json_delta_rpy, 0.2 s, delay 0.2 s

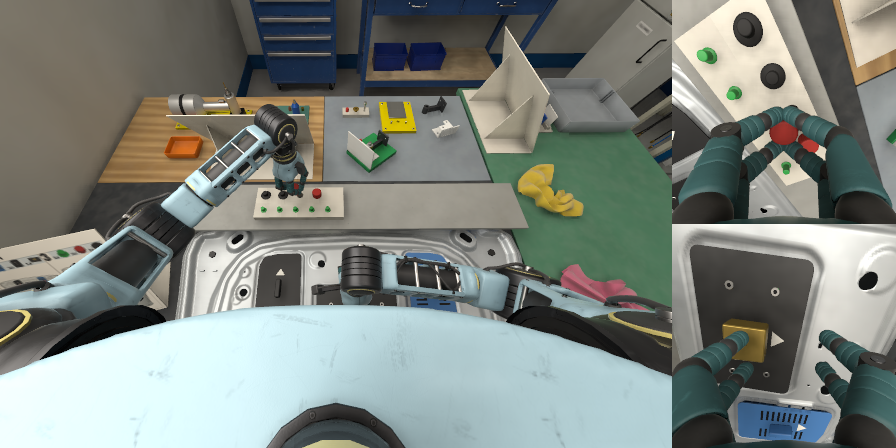R 203 -41 48, -1 1 -100, 99 16 -1, 67, tips 19 -42 131, 19 42 131, -19 42 131, -19 -41 131. L 504 124 79, 1 0 -100, 89 -46 1, 0, tips 19 5 130, 19 -7 130, -19 -6 130, -19 6 130. Base. Head 0 64. Camera 116 -1 634, 43 0 -90, 0 -100 0

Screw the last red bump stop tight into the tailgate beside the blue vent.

{"right": {"position": {"x": 30.0, "y": 10.6, "z": 2.8}, "rotation": {"roll": -0.1, "pitch": 0.1, "yaw": 5.1}, "grip": 0.61}, "left": {"position": {"x": -32.7, "y": 26.3, "z": -10.8}, "rotation": {"roll": -0.1, "pitch": -0.2, "yaw": 6.9}}}
